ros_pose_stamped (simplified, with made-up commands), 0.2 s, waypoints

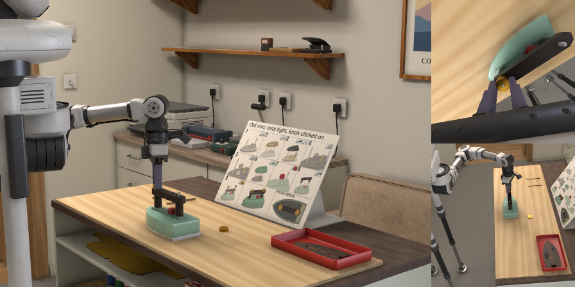R 627 118 137, -1 0 -100, -41 -91 1, 24. Base. Camera -355 -1483 580, 59 79 -17, 80 -60 0
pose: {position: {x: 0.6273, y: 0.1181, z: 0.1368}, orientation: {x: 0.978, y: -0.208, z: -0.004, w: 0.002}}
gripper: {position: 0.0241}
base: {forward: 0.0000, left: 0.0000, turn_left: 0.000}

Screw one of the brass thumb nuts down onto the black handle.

pose: {position: {x: 0.6281, y: 0.1178, z: 0.1368}, orientation: {x: 0.979, y: -0.206, z: -0.003, w: 0.003}}
gripper: {position: 0.0382}
base: {forward: 0.0000, left: -0.0001, turn_left: 0.000}
